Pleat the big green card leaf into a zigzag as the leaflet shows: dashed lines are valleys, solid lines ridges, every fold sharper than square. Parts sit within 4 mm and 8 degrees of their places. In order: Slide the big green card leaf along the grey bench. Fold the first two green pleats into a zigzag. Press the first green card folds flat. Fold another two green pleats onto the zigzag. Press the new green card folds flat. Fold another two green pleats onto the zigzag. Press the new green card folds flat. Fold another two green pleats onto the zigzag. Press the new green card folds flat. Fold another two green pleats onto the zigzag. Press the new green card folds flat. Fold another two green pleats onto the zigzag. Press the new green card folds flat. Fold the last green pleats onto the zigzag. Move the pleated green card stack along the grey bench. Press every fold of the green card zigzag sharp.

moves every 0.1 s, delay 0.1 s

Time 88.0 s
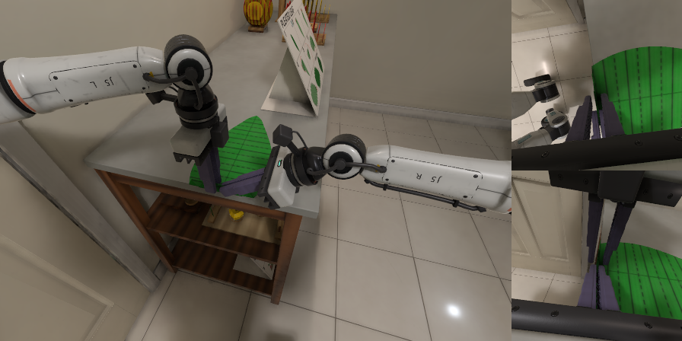C546 R482600333421557520525500597004e600550282 L476599335500600500526500597019e406534306 E510546

hold
hold
hold
hold
hold
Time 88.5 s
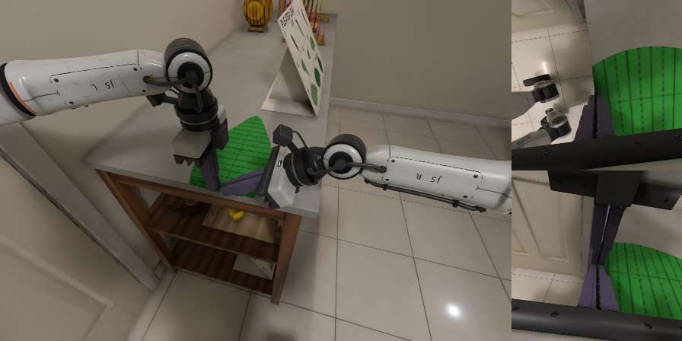C546 R482600333421557521525500597004e600550282 L476600335500600500526500597003e406534306 E510546

hold
R500501500500500500540
R500501500500500500540
R500501500500500500540
R500501500500500500540
R500501500500500500540
R501501501500500500538
hold
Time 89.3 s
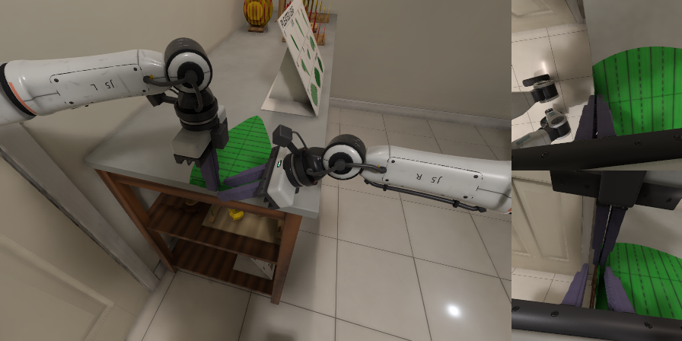C546 R482600333421557521525500597044e600550282 L476600335500600500526500597003e406534306 E510546

L500500500
hold
hold
R499500499 L499500494
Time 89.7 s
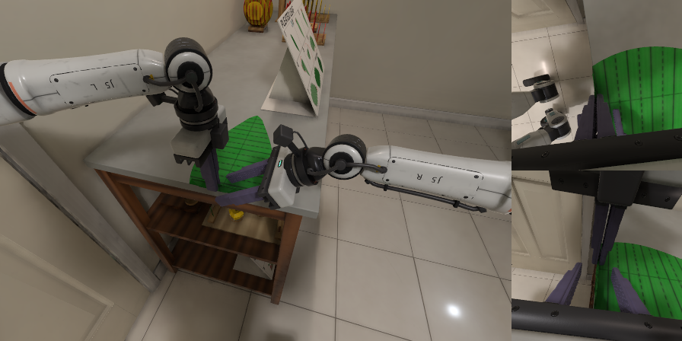C546 R482600333421557521525500597058e600550282 L476599335500600500526500597003e406534306 E510546

R499499497 L496500484
R499498496 L495500483
L497500490
R500502500 L499502497
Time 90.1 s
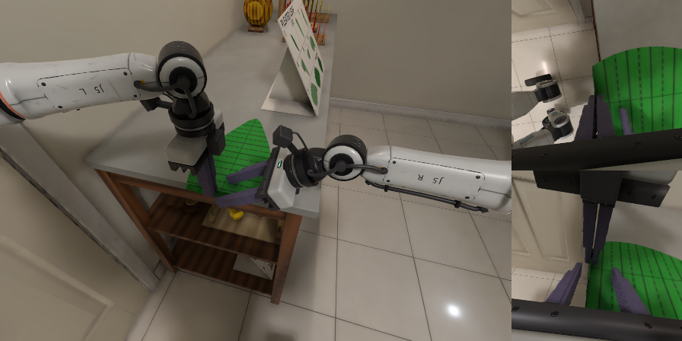C546 R481599332421557521525500597058e600549282 L474599330500600500526500597003e403534305 E510546

R500508500 L500505500
R499510500 L500508502
R500511499 L501511505
L502510508
